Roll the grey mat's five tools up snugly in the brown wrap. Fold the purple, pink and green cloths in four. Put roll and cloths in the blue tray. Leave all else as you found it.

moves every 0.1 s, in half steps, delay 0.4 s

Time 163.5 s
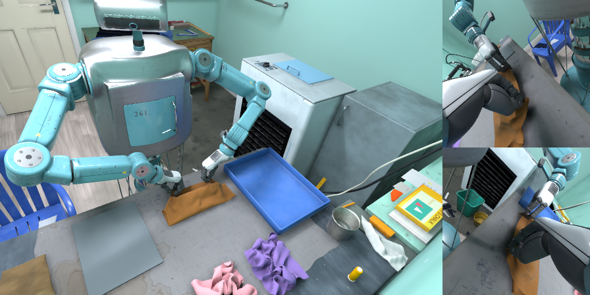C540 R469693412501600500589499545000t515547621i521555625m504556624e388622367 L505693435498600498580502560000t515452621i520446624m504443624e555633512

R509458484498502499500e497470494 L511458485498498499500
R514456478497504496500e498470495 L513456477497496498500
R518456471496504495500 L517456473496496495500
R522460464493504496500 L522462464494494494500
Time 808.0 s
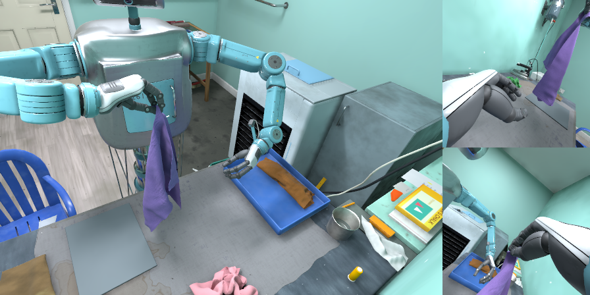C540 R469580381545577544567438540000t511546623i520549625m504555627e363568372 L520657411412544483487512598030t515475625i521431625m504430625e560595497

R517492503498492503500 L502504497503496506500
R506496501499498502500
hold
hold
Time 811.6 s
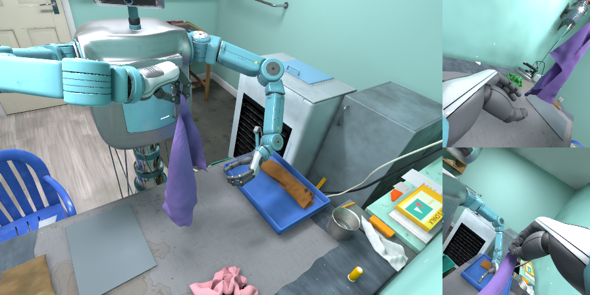C540 R481574382529583547565447554000t511546623i520549625m504555627e390560371 L522660408407531481479500598030t515475625i521431625m504430625e558599493

hold
hold
hold
hold
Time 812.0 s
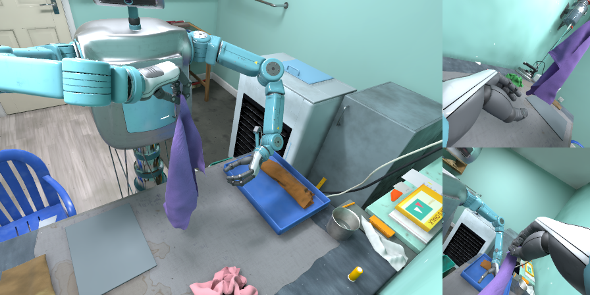C540 R481574382529583547565447554000t511546623i520549625m504555627e390560371 L522660408407531481479500598030t515475625i521431625m504430625e558599493

hold
hold
hold
hold
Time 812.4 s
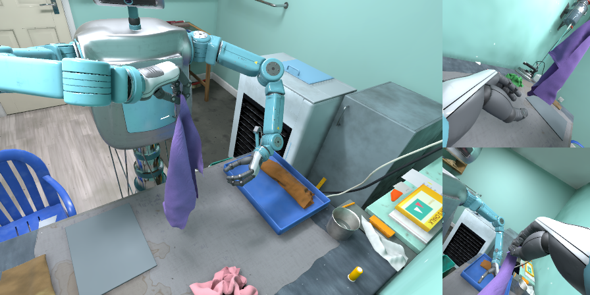C540 R481574382529583547565447554000t511546623i520549625m504555627e390560371 L522660408407531481479500598030t515475625i521431625m504430625e558599493

hold
hold
hold
hold
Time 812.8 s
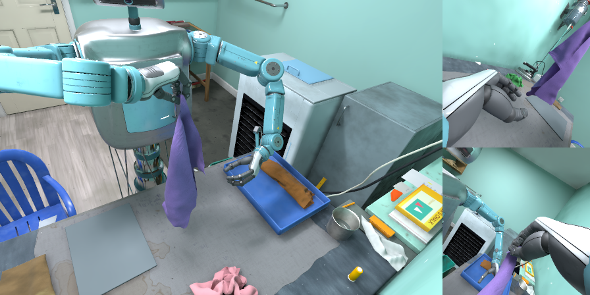C540 R481574382529583547565447554000t511546623i520549625m504555627e390560371 L522660408407531481479500598030t515475625i521431625m504430625e558599493

hold
hold
hold
hold
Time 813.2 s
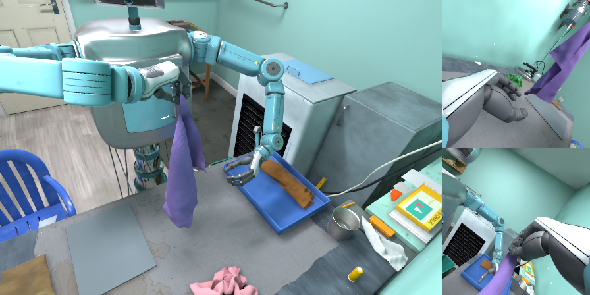C540 R481574382529583547565447554000t511546623i520549625m504555627e390560371 L522660408407531481479500598030t515475625i521431625m504430625e558599493

hold
hold
hold
hold
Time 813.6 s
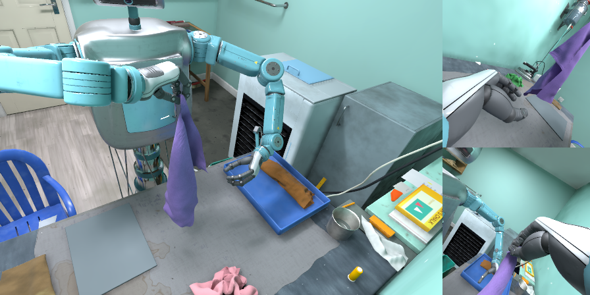C540 R481574382529583547565447554000t511546623i520549625m504555627e390560371 L522660408407531481479500598030t515475625i521431625m504430625e558599493

hold
hold
hold
hold
